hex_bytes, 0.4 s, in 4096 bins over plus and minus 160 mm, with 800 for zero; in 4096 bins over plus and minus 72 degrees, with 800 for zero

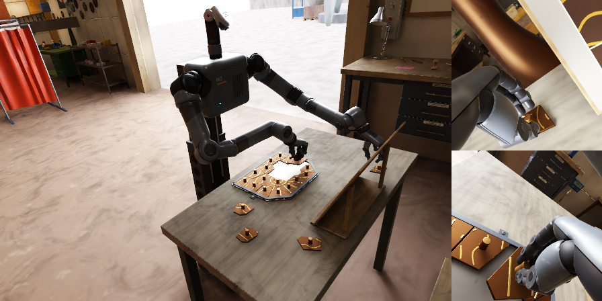R 284 732 1233, 5 100 4, 83 -7 55, 4, tips 16 34 123, 24 56 126, 6 52 123, -13 42 57. L 624 735 1162, 4 100 -6, -74 7 67, 20, tips 17 -29 123, 25 -65 125, 6 -65 125, -13 -40 66. Base. Camera 802, -5 47 88, 99 10 0

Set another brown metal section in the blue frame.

88286E91A7FD7FD818FFF80080080080080080080080080080080080072F6E788A7FF7FD862CA3800800800800800800800800800800800800800800800
